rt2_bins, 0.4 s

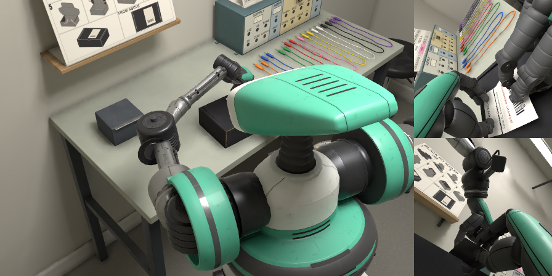R 532 -181 953, 93 24 -27, 26 6 96, 0, tips 15 38 125, 24 52 126, 6 52 126, -10 43 56, -22 42 51. L 616 -165 939, 31 8 -95, -41 91 -6, 28, tips 14 -27 123, 23 -69 125, 6 -72 125, -10 -41 63, -21 -40 57. Base. Camera -447 402 1862, 67 -29 -68, -40 -92 0

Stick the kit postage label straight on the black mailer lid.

0 129 128 129 128 128 128 209 128 120 128 128 137 129 128 135 128 128 127 130 128 127 130 128 128 128 128 128 128 165 128 128 128 128 128 128 128 128 128 128 128 129 128 129 128 128 128 128
